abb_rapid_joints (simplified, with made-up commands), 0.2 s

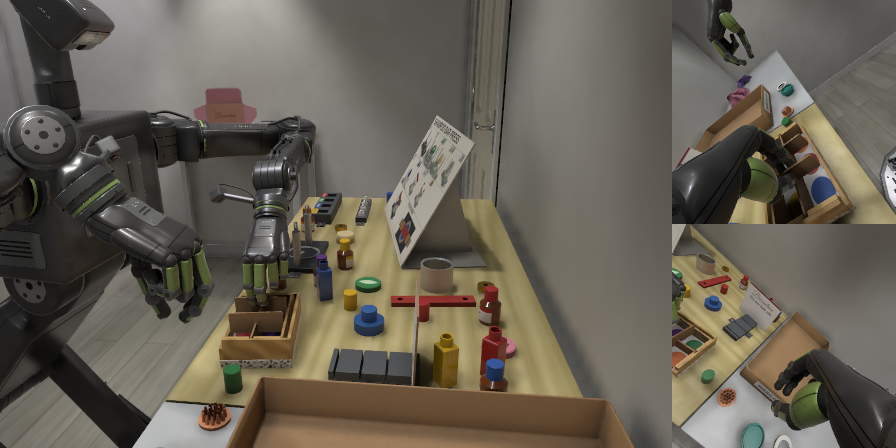R joints 91 80 -67 134 -97 78 -139, 380 -268 1023, -1 0 -100, 97 25 0, 12, tips 15 33 125, 23 60 125, 6 60 126, -10 40 66, -21 39 60. L joints 84 43 -93 125 77 -43 8, 356 7 893, 3 -11 -99, -22 97 -12, 3, tips 15 -37 124, 23 -55 125, 6 -55 125, -10 -43 56, -22 -42 51. Torso joints 364. Base. Camera 711 -730 1306, -26 91 -33, 96 27 -3
T_ROB_R: MoveAbsJ [90.9,80.5,-67.4,133.9,-96.9,78.3,-139.5], v10, fine, tool0;
T_ROB_R: g_MoveTo 12.1;
T_ROB_R: Set_thumb [15.1,33.2,124.5];
T_ROB_R: Set_index [23.4,60.2,125.2];
T_ROB_R: Set_middle [5.8,60.4,125.6];
T_ROB_R: Set_ring [-9.7,40.4,66.1];
T_ROB_R: Set_little [-21.4,39.1,59.8];
T_ROB_L: MoveAbsJ [84.3,43.3,-93.4,125.4,76.9,-42.9,7.7], v10, fine, tool0;
T_ROB_L: g_MoveTo 3.1;
T_ROB_L: Set_thumb [14.7,-37.3,123.8];
T_ROB_L: Set_index [23.5,-55.5,125.2];
T_ROB_L: Set_middle [6.0,-55.2,125.0];
T_ROB_L: Set_ring [-10.1,-43.1,55.6];
T_ROB_L: Set_little [-22.0,-41.9,50.6];
Set_torso [363.7];
Set_base [0.0,0.0,0.0];

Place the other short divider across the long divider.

T_ROB_R: Set_thumb [15.1,32.6,124.4];
T_ROB_R: Set_index [23.5,61.0,125.4];
T_ROB_R: Set_middle [5.7,60.9,126.0];
T_ROB_R: Set_ring [-9.7,40.4,65.4];
T_ROB_R: Set_little [-21.4,39.5,59.1];
T_ROB_L: g_MoveTo 8.8;
T_ROB_L: Set_thumb [14.8,-35.5,123.9];
T_ROB_L: Set_index [23.6,-59.2,125.2];
T_ROB_L: Set_middle [6.1,-58.8,125.0];
T_ROB_L: Set_ring [-10.2,-42.7,56.6];
T_ROB_L: Set_little [-21.7,-41.9,50.5];
